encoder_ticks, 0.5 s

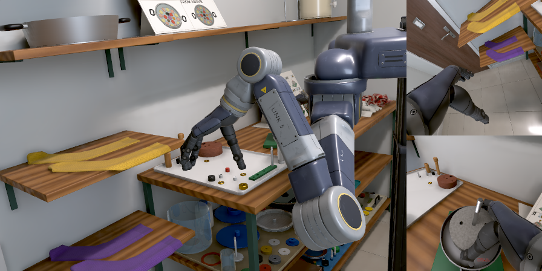R joints 93 77 -77 29 119 -82 -49, 329 -680 111, 13 46 -88, 98 -21 3, 96, tips 14 -12 121, 21 118 115, 3 116 120, -13 112 118, -29 112 97. L joints -92 -66 144 127 82 -113 20, 322 349 283, 0 0 -100, -100 0 0, 96, tips 15 12 123, 21 -106 124, 4 -106 125, -13 -107 122, -28 -104 102. Torso joints 559. Base. Camera 42 1071 567, 37 -89 -27, -93 -36 -9
3111,2920,1174,2379,3407,1115,1486,96,14,-12,121,21,118,115,3,116,120,-13,112,118,-29,112,97,1000,1298,3687,3498,2977,760,2273,96,15,12,123,21,-106,124,4,-106,125,-13,-107,122,-28,-104,102,559,0,0,2048

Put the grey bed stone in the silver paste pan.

3110,2912,1177,2375,3404,1118,1478,96,15,10,124,21,111,118,5,103,123,-13,110,119,-28,112,97,1001,1300,3687,3498,2977,760,2272,96,15,12,123,21,-106,124,4,-106,125,-13,-107,122,-28,-104,102,559,0,0,2048
